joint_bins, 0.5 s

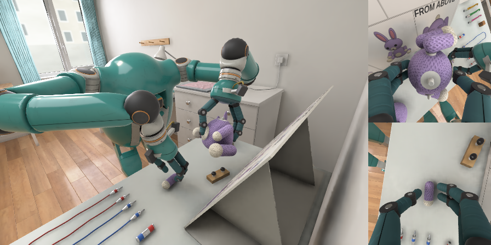R joints 102 67 -68 101 -72 78 -145, 497 -131 45, -13 31 -94, 94 35 -1, 30, tips 0 -24 146, 12 23 147, -12 23 147. L joints 103 47 -47 95 -93 85 -45, 555 -1 147, 16 -43 -89, -44 -84 32, 75, tips 0 48 145, 12 -44 147, -12 -45 146. Torso joints 382. Base. Camera 855 -341 380, -74 54 -40, 61 79 -5

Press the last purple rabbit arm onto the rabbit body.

120 131 125 138 116 112 151 24 128 134 128 128 122 128 128 123 128 128 128 128 128 128 128 128 123 128 128 128 128 128 128 128 128 128 128 128 128 128
